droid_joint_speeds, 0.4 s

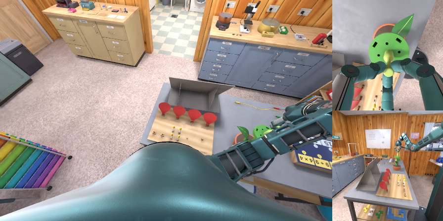R joints 67 50 84 24 -98 152, 338 -498 315, 2 -5 -100, -88 48 -4, 10, tips 0 -12 151, 13 8 151, -11 7 151. Torso joints 799. Base. Camera 96 6 819, 53 2 -85, 3 -100 0

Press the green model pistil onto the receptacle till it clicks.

[0.00, 0.04, 0.07, 0.01, -0.10, 0.04, 0.85, 0.000, 0.000, 0.000, 0.000, 0.000, 0.000, 0.000, 0.000, 0.000, 0.001, 0.000, 0.000, 0.000]
